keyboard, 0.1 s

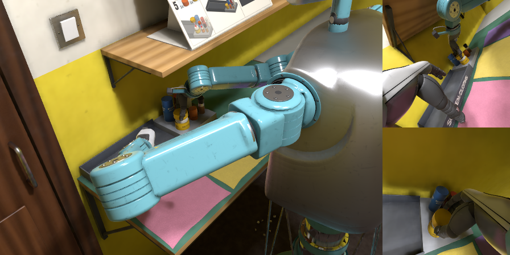R -103 719 1064, -26 96 -1, -13 -3 99, 45, tips 15 15 124, 21 76 125, 4 76 125. L -180 696 817, -4 93 37, 9 37 -92, 96, tips 15 12 123, 21 -106 124, 4 -106 125. Base. Camera 813, -5 60 80, 100 9 0

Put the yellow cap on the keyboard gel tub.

R> d1 f1 x15
